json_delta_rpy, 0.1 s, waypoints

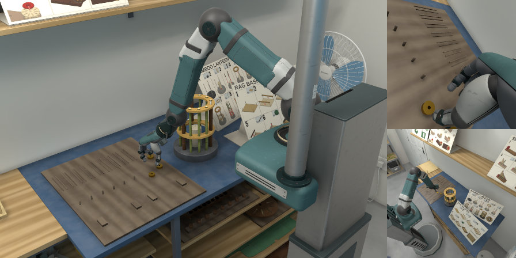R 540 222 932, 0 0 -100, 92 39 0, 24, tips 15 19 124, 15 73 126, 6 43 74. Base. Camera -541 906 1764, 67 -56 -48, -65 -76 -2

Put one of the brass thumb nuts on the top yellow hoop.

{"arm": {"position": {"x": -0.5, "y": 1.6, "z": -7.4}, "rotation": {"roll": 0.0, "pitch": -0.1, "yaw": 0.0}, "grip": 0.18, "thumb": {"thumb_x": 0.0, "thumb_y": 6.3, "thumb_z": -0.6}, "index": {"index_x": 0.4, "index_y": -6.2, "index_z": -1.5}, "middle": {"middle_x": 0.4, "middle_y": 0.1, "middle_z": 0.0}}, "base": {"forward": 1.0, "left": 0.0, "turn_left": 0.0}}
